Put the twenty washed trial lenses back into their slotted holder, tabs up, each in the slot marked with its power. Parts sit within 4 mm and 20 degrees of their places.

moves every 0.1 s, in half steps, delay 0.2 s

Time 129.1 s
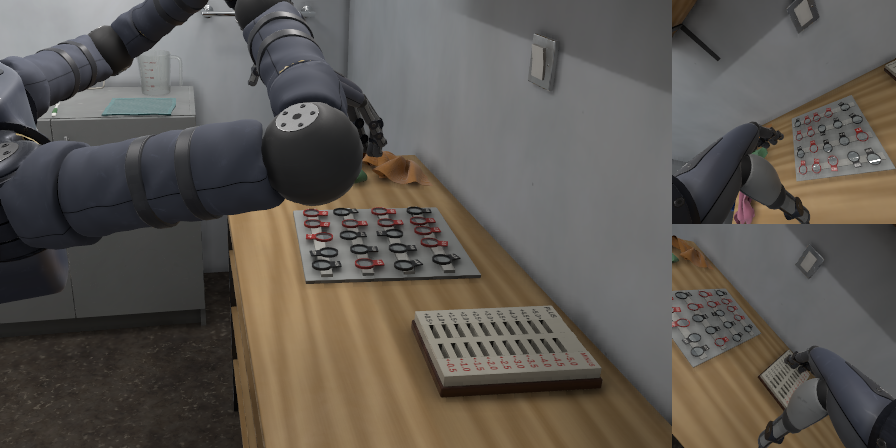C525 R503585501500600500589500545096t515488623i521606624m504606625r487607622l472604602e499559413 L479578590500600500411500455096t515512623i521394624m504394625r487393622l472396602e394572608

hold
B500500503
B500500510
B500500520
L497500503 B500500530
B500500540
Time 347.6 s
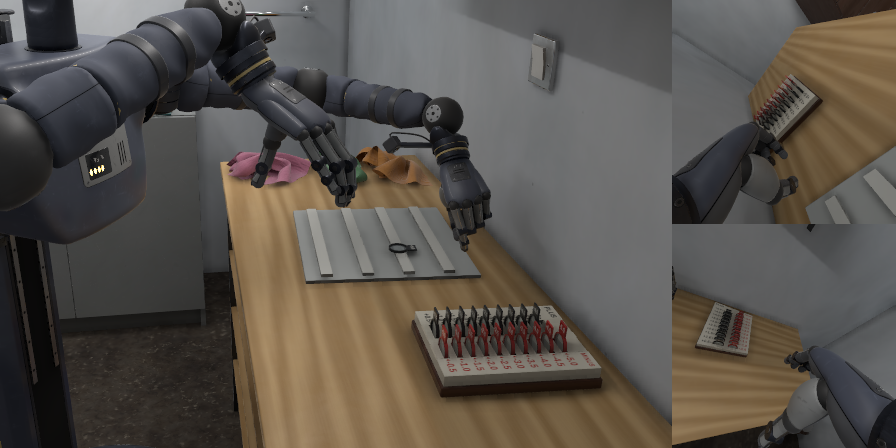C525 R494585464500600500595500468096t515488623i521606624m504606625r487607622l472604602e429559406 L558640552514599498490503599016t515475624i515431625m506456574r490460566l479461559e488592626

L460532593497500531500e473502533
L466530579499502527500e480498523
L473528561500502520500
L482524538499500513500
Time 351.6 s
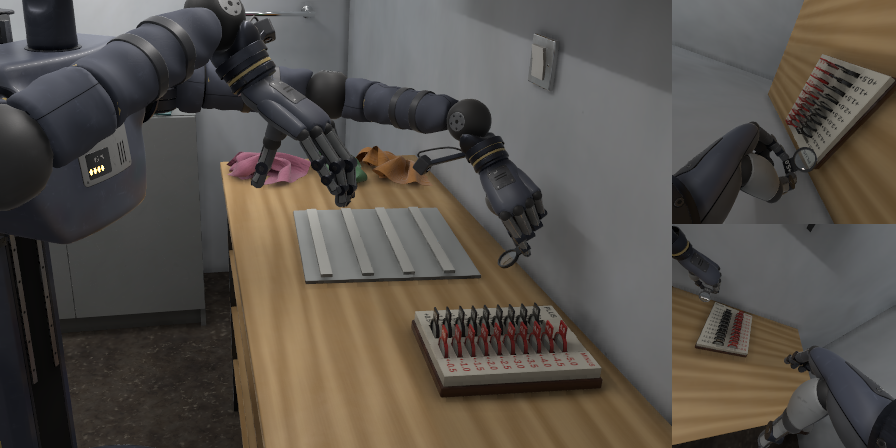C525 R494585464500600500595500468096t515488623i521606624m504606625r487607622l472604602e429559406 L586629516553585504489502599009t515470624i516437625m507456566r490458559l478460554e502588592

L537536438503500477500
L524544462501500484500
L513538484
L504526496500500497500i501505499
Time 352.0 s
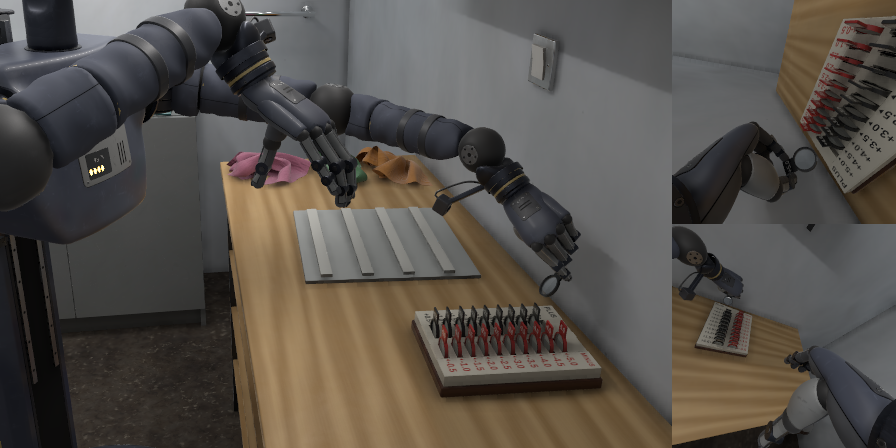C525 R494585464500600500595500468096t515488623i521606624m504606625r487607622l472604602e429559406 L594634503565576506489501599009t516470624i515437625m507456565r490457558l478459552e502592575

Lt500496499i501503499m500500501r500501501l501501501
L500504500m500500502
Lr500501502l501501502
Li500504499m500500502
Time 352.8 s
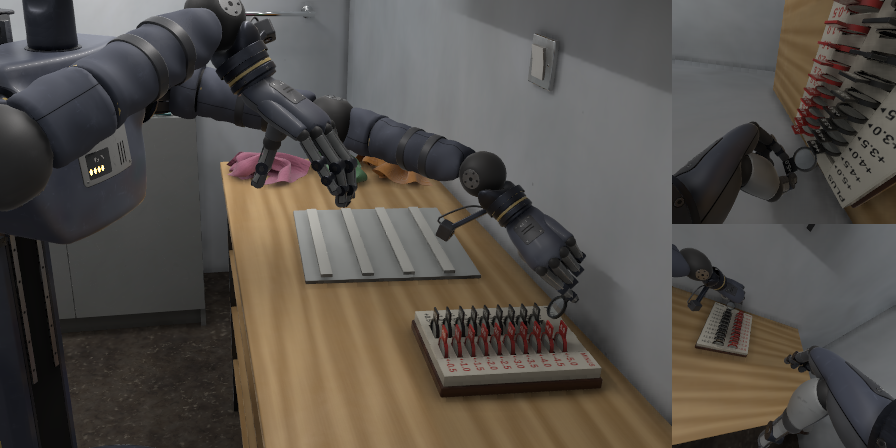C525 R494585464500600500595500468096t515488623i521606624m504606625r487607622l472604602e429559406 L595639501567574506489502599009t516470624i515436625m507456567r490459560l479460554e502594573

L499532501499500499500
L499516499
L494506500
L490502499e504490510
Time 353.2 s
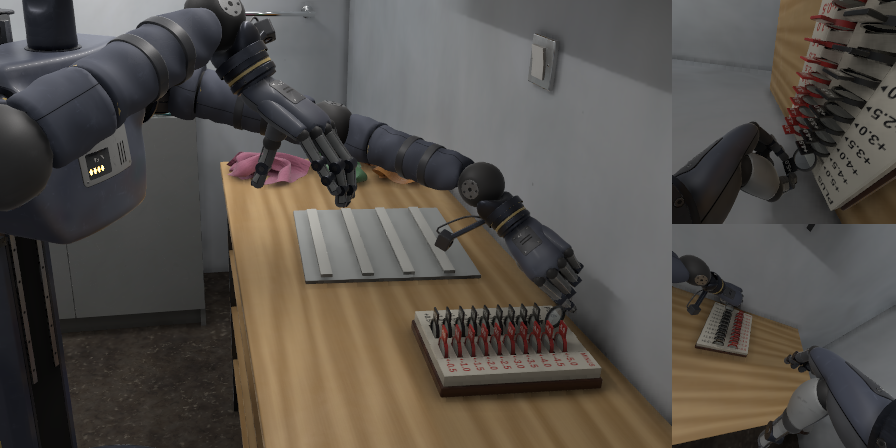C525 R494585464500600500595500468096t515488623i521606624m504606625r487607622l472604602e429559406 L595644502567574506489502599009t516470624i515436625m507456567r490459560l479460554e501597572

L487498499e504488516
L484496499e504496516
L482498499e503500517
L479500499t500497499i501503499e503496520
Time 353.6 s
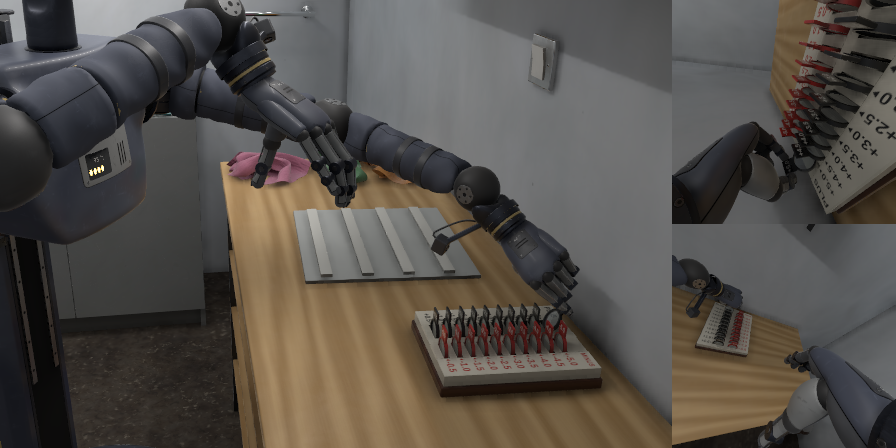C525 R494585464500600500595500468096t515488623i521606624m504606625r487607622l472604602e429559406 L593644501567574506489502599009t515470624i515436625m507456567r490459560l479460554e502596575

L482504499t500499500i500501500
L483508497t500501500i500499500
L489508500t500502500i500498500
Lt500504500i500497500
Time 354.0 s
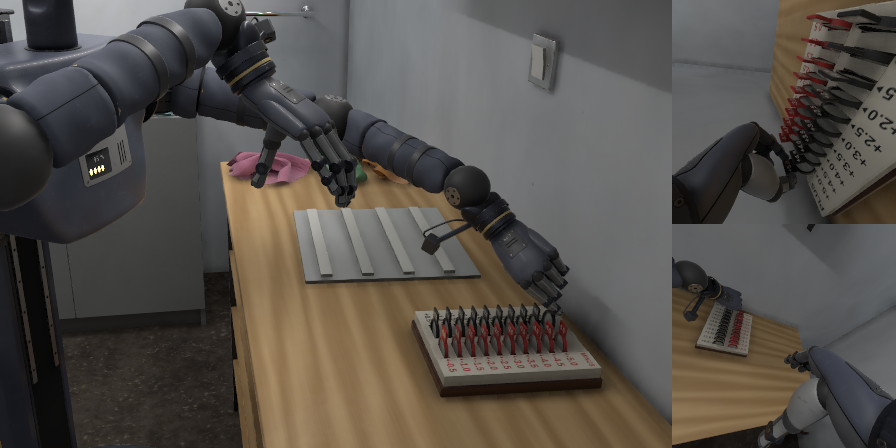C525 R494585464500600500595500468096t515488623i521606624m504606625r487607622l472604602e429559406 L589645501567574506489502599010t515470624i515436625m507456567r490459560l479460554e502596579

Li500497500
Lt500503500m500500502r500500502l500500502
Li500498500m500501504r500500503l500501502
L499496499m500501505r500500503l500501503
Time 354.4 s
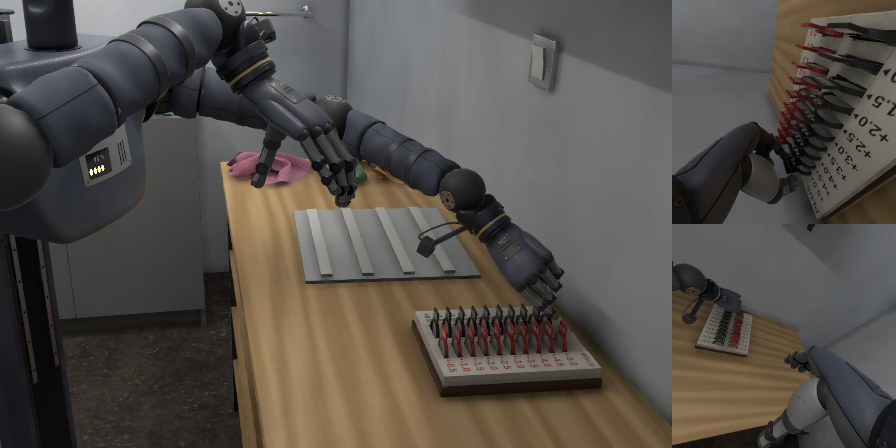C525 R494585464500600500595500468096t515488623i521606624m504606625r487607622l472604602e429559406 L588646501567574506489502599015t515474624i515432625m507456568r490459560l479460554e502596580

L497482500
L492464503501498501500r500500502l500500502
L472442506500496503500m500500502l500500502
L450426507500492503500r500500502
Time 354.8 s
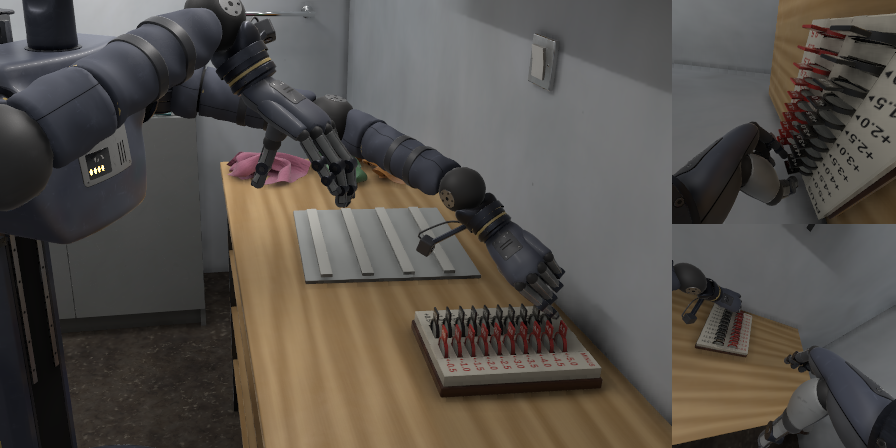C525 R494585464500600500595500468096t515488623i521606624m504606625r487607622l472604602e429559406 L588643501567574506489502599016t515475624i515431625m507457573r490459563l479461558e502594581

L434424510500490503500r500501501
L425432513499488504500r500501501
L418442514499488507500
L415448514500488506500t500505500i500496500
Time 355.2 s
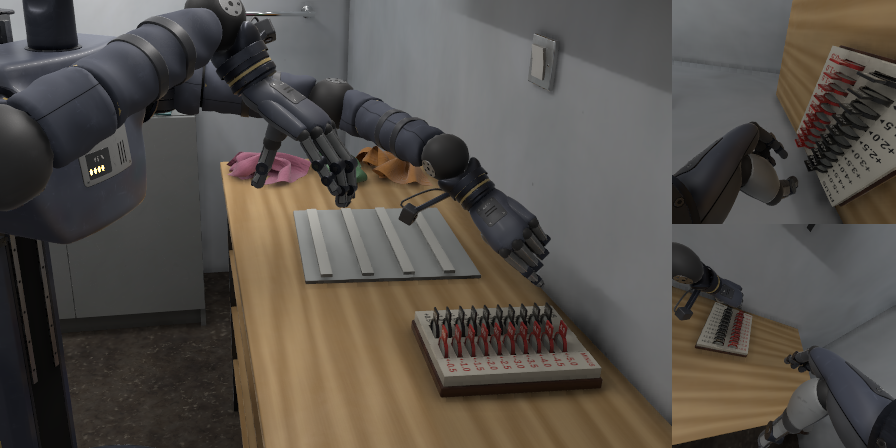C525 R494585464500600500595500468096t515488623i521606624m504606625r487607622l472604602e429559406 L574627503565576510482502598016t515475624i515431625m507457574r490460565l478461559e502587592

L412454514500488506500t500509500i500492500e494474537
L409454514499486507500e496470527
L408458515499486507500
L409462514500488506500
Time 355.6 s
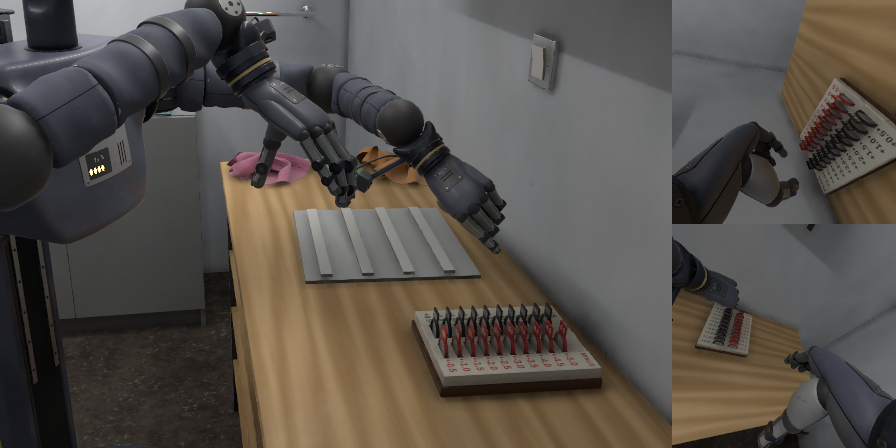C525 R494585464500600500595500468096t515488623i521606624m504606625r487607622l472604602e429559406 L558618506561578515474503596025t515481624i515425625m507457574r490460566l478461559e501582600

L422470513500490506500
L439478510500490506500
L458486506
L475492503500496503500
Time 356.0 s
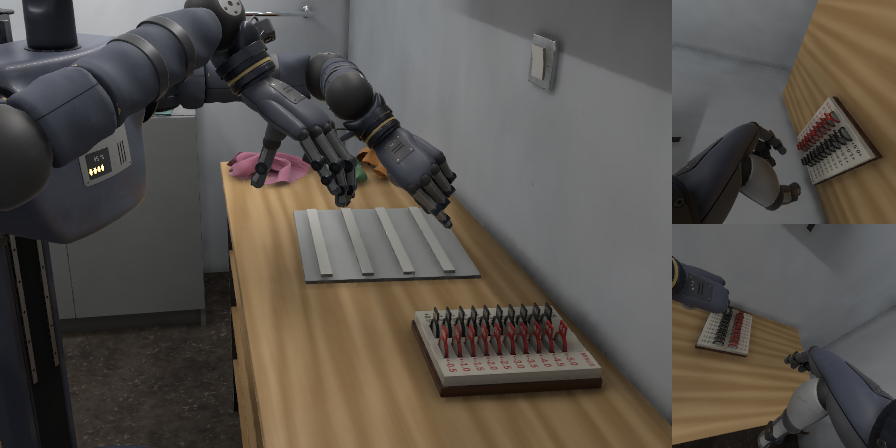C525 R494585464500600500595500468096t515488623i521606624m504606625r487607622l472604602e429559406 L539610510557580519465503593029t515484624i515423625m507457574r490460566l478461559e500579603

L490496501
hold
L499500499
hold
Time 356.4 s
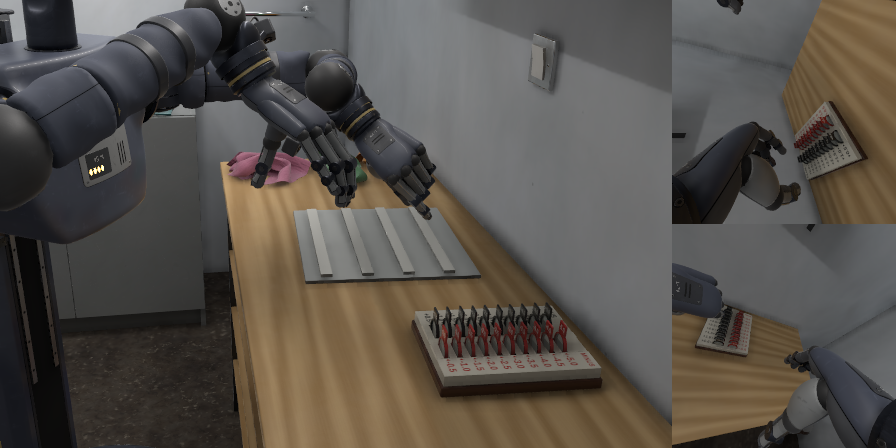C525 R494585464500600500595500468096t515488623i521606624m504606625r487607622l472604602e429559406 L535609510555581520463502593029t515484624i515423625m507457574r490460566l478461559e501578602

hold
hold
hold
hold
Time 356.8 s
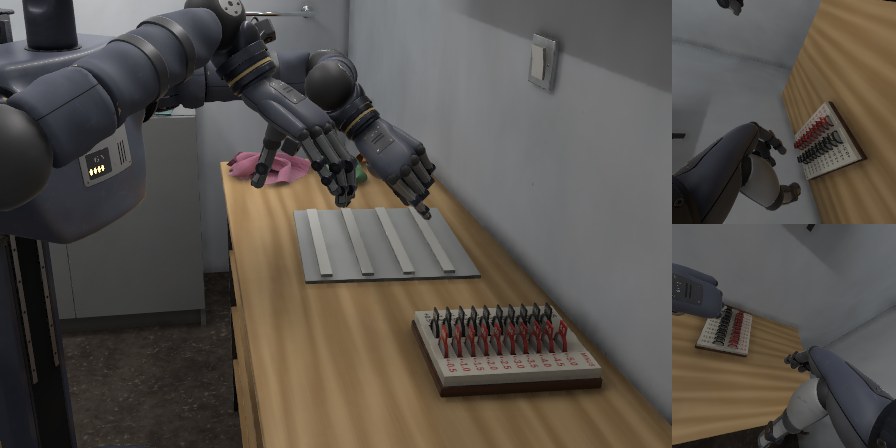C525 R494585464500600500595500468096t515488623i521606624m504606625r487607622l472604602e429559406 L535609510555581520463502593029t515484624i515423625m507457574r490460566l478461559e501578602

hold
hold
hold
hold
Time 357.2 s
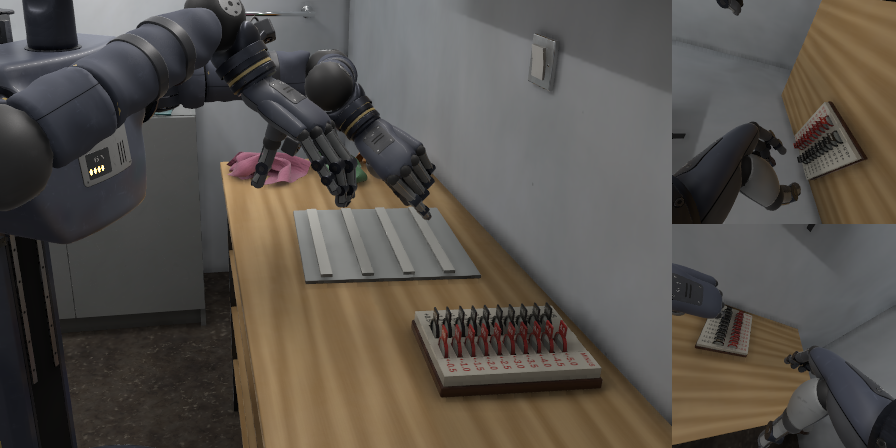C525 R494585464500600500595500468096t515488623i521606624m504606625r487607622l472604602e429559406 L535609510555581520463502593029t515484624i515423625m507457574r490460566l478461559e501578602

done
